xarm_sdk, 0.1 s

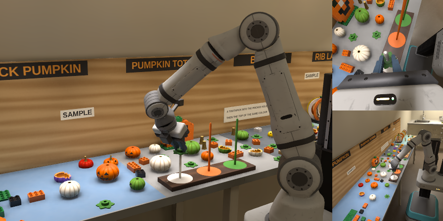R 194 -390 935, -58 -23 -78, -37 93 0, 22. Base. Camera 867 585 1334, -52 -83 -22, -85 53 1
arm.set_servo_cartesian([194.4, -390.4, 935.1, 179.7, -38.3, -158.0])
arm.set_gripper_position(167)
base.move(0.0, 0.0, 0.0)

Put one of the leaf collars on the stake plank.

arm.set_servo_cartesian([194.4, -390.5, 893.1, 179.8, -38.1, -157.8])
arm.set_gripper_position(130)
